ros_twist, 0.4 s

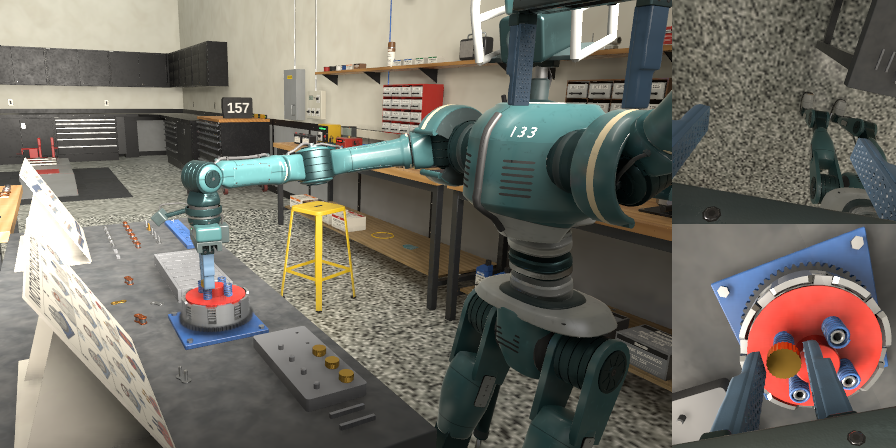R 600 -278 993, -1 0 -100, -9 -100 0, 31. L 435 408 1361, 0 0 -100, 0 -100 0, 110. Base. Camera 836 738 1355, -45 -86 -23, -89 46 1

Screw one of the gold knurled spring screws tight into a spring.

right_twist: {linear: {x: 0.000, y: 0.000, z: 0.000}, angular: {x: 0.00, y: 0.00, z: 0.01}}
right_gripper: {position: 0.000}
left_twist: {linear: {x: 0.000, y: 0.000, z: 0.000}, angular: {x: 0.00, y: 0.00, z: 0.00}}
left_gripper: {position: 0.110}
cmd_vel: {linear: {x: 0.000, y: 0.000}, angular: {z: 0.000}}
